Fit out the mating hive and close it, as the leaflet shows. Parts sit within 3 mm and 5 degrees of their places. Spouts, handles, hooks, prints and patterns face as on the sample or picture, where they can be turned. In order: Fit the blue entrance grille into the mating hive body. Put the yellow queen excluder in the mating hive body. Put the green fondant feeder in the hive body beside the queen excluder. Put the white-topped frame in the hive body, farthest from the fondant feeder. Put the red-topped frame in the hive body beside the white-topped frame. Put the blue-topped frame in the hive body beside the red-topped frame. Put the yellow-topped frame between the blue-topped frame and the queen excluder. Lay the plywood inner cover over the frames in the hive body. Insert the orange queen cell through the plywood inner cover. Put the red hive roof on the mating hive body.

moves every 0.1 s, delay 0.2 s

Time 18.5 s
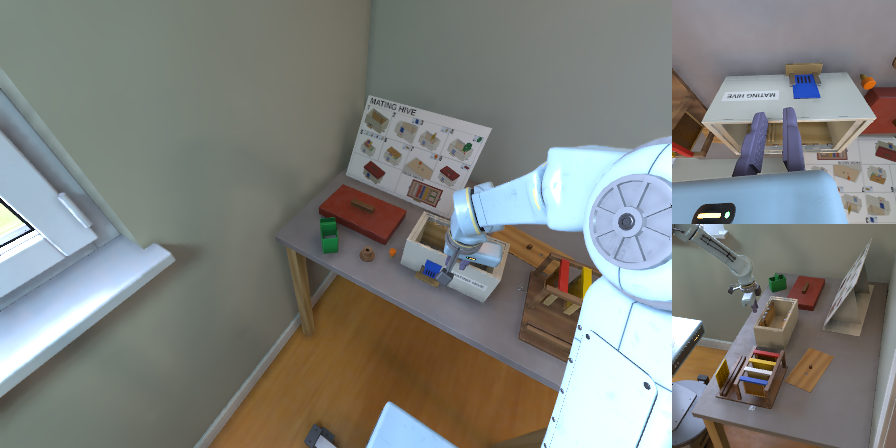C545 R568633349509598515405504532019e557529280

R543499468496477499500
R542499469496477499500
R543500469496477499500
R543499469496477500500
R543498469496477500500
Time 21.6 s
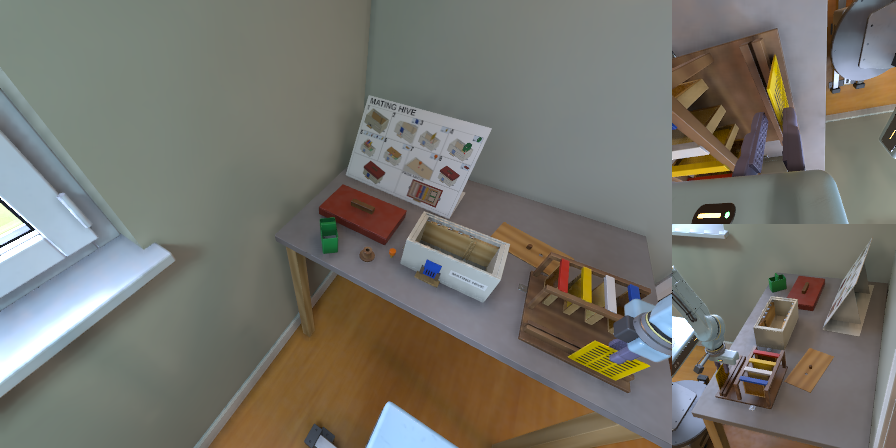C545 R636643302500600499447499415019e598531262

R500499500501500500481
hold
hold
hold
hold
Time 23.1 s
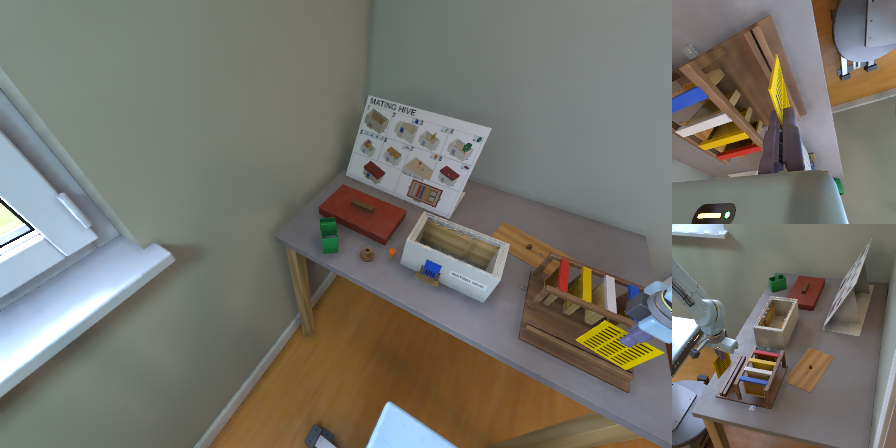C545 R633628306501600500430500428001e590527259

R472489535500523501500
R470490538500522500500
R469490539500521500500
R468491540500522500500
R468491541500522500500
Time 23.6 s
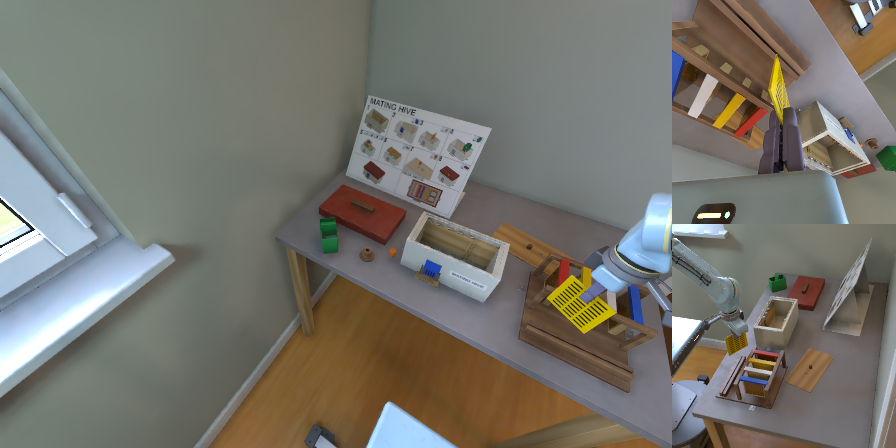C545 R618620323500600500407500463001e582526264

R469491540500521500500
R468490540500522500500
R468490539500522500500
R469490540500523500500
R471492536500523500500
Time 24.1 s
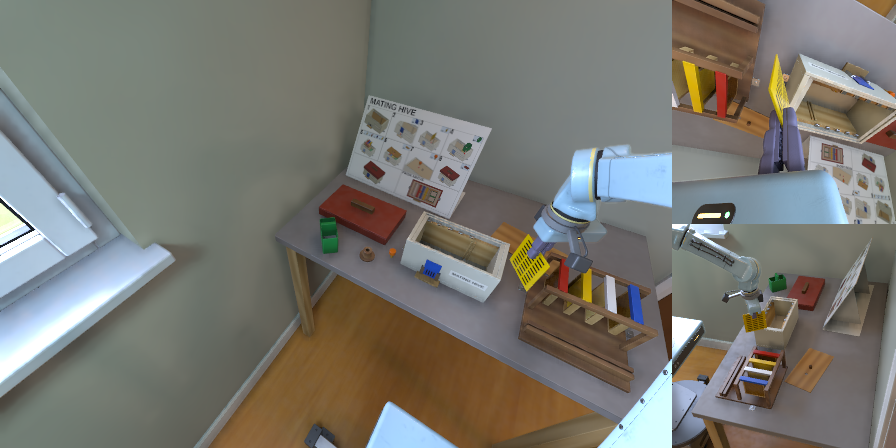C545 R600615345500600500400500504001e576528275

R474495533501522500500
R478505528501521500500
R483516521500518500500
R491519511500513500500
R497518505500509500500
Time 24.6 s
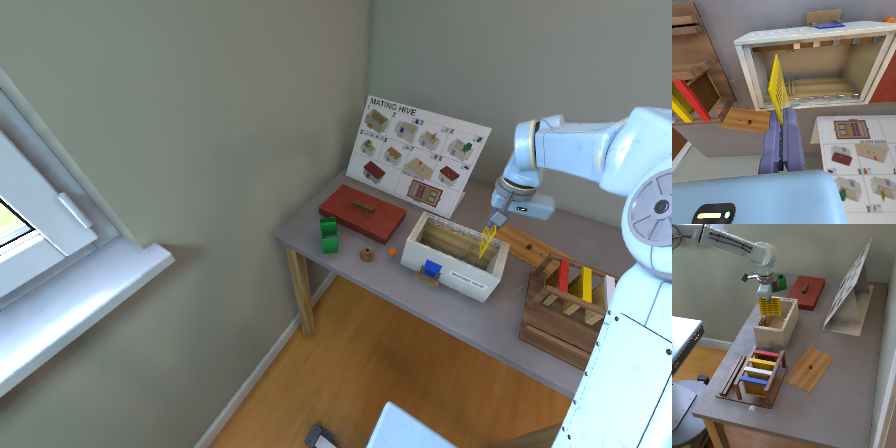C545 R586614363501600501410500543001e570534287

R500513501
R500507500
R500502499
hold
hold
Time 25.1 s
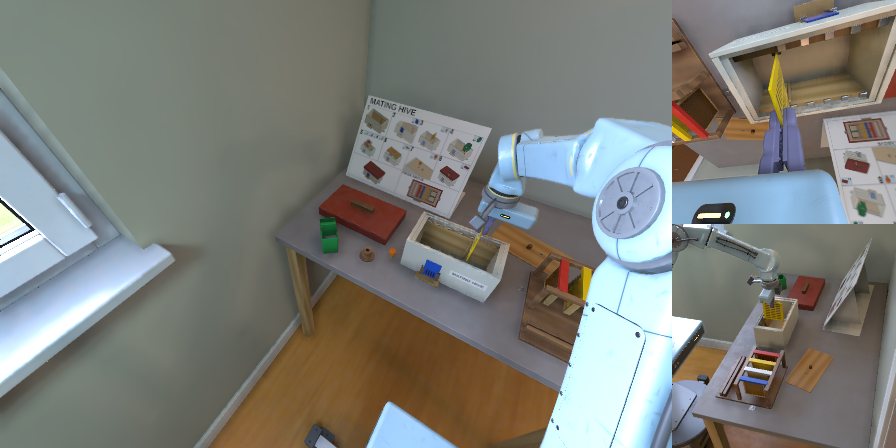C545 R585621365501600501415500553001e569537292

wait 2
R500501500
R500503500
R500504500500500499500
R500505500
R500505500
R500505500
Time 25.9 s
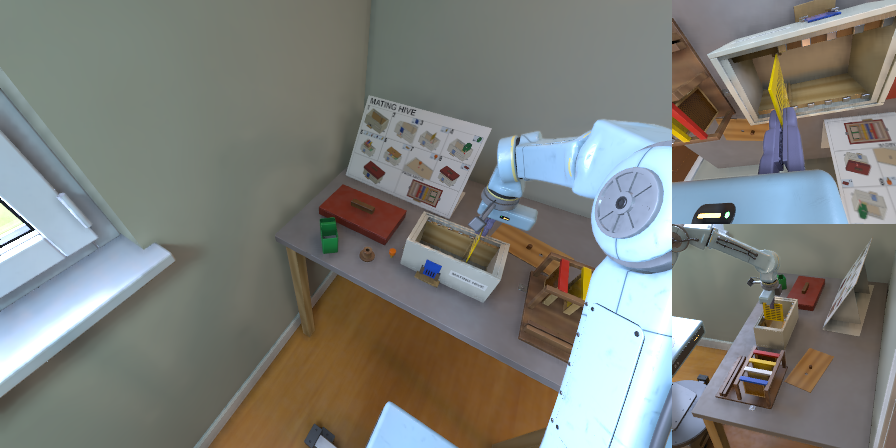C545 R585622365501600501415501553001e569537292

R500504500
R500503500
R500503500
R500503500
hold
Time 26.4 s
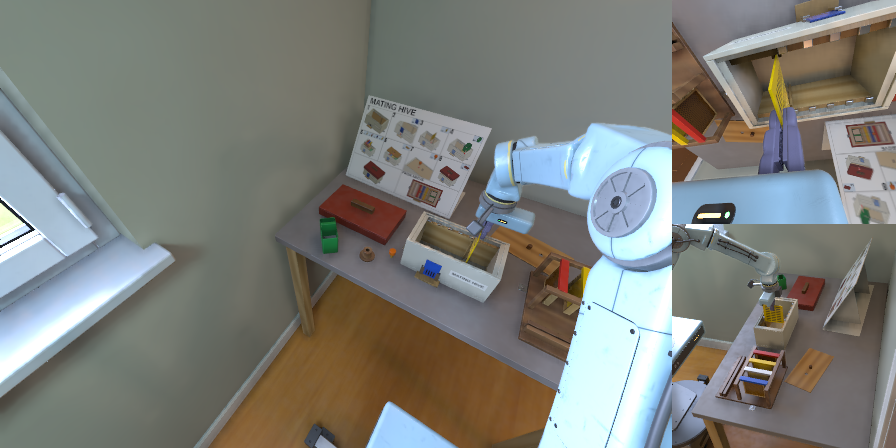C545 R585625365501600501415501553001e569538293

hold
hold
R500509500
R500519500
R500524500
